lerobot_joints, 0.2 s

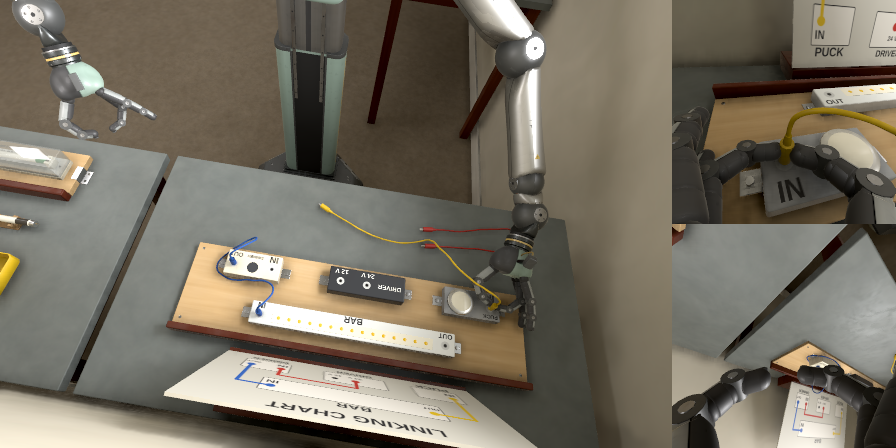R joints 90 91 -101 125 -48 -5 -15, 476 -348 1063, 44 32 -84, -69 72 -10, 22, tips 0 -21 129, 23 103 129, 0 19 131, -23 103 129. L joints 30 58 -64 48 13 30 164, 665 569 912, 90 -24 -36, -26 -97 0, 6, tips 0 14 128, 23 -78 145, 0 -10 131, -23 -77 145. Torso joints 863. Base. Camera 937 196 1722, -46 -2 -89, -16 99 6
{"right_j1.pos": 90.4, "right_j2.pos": 90.7, "right_j3.pos": -101.5, "right_j4.pos": 125.3, "right_j5.pos": -47.9, "right_j6.pos": -4.7, "right_j7.pos": -14.8, "right_grip.pos": 18, "right_thumb_x.pos": 0.0, "right_thumb_y.pos": -20.8, "right_thumb_z.pos": 129.1, "right_index_x.pos": 23.0, "right_index_y.pos": 102.5, "right_index_z.pos": 129.1, "right_middle_x.pos": 0.0, "right_middle_y.pos": 19.3, "right_middle_z.pos": 130.8, "right_ring_x.pos": -23.0, "right_ring_y.pos": 102.5, "right_ring_z.pos": 129.0, "left_j1.pos": 30.4, "left_j2.pos": 58.1, "left_j3.pos": -63.7, "left_j4.pos": 47.9, "left_j5.pos": 12.6, "left_j6.pos": 29.7, "left_j7.pos": 163.9, "left_grip.pos": 5, "left_thumb_x.pos": 0.0, "left_thumb_y.pos": 14.2, "left_thumb_z.pos": 128.4, "left_index_x.pos": 23.0, "left_index_y.pos": -77.9, "left_index_z.pos": 145.0, "left_middle_x.pos": 0.0, "left_middle_y.pos": -9.6, "left_middle_z.pos": 131.2, "left_ring_x.pos": -23.0, "left_ring_y.pos": -77.5, "left_ring_z.pos": 144.8, "t1.pos": 863.1, "forward.pos": 0.0, "left.pos": 0.0, "turn_left.pos": 0.0}

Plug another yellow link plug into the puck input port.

{"right_j1.pos": 90.5, "right_j2.pos": 90.5, "right_j3.pos": -101.3, "right_j4.pos": 125.4, "right_j5.pos": -48.2, "right_j6.pos": -4.7, "right_j7.pos": -14.5, "right_grip.pos": 18, "right_thumb_x.pos": 0.0, "right_thumb_y.pos": -21.3, "right_thumb_z.pos": 129.0, "right_index_x.pos": 23.0, "right_index_y.pos": 103.0, "right_index_z.pos": 129.5, "right_middle_x.pos": 0.0, "right_middle_y.pos": 19.4, "right_middle_z.pos": 130.8, "right_ring_x.pos": -23.0, "right_ring_y.pos": 102.4, "right_ring_z.pos": 129.2, "left_j1.pos": 30.4, "left_j2.pos": 57.1, "left_j3.pos": -63.8, "left_j4.pos": 46.4, "left_j5.pos": 12.3, "left_j6.pos": 30.2, "left_j7.pos": 163.6, "left_grip.pos": 0, "left_thumb_x.pos": 0.0, "left_thumb_y.pos": -6.7, "left_thumb_z.pos": 112.4, "left_index_x.pos": 23.0, "left_index_y.pos": -77.2, "left_index_z.pos": 144.7, "left_middle_x.pos": 0.0, "left_middle_y.pos": 22.5, "left_middle_z.pos": 101.1, "left_ring_x.pos": -23.0, "left_ring_y.pos": -77.1, "left_ring_z.pos": 144.7, "t1.pos": 862.3, "forward.pos": 0.0, "left.pos": -0.1, "turn_left.pos": 0.0}
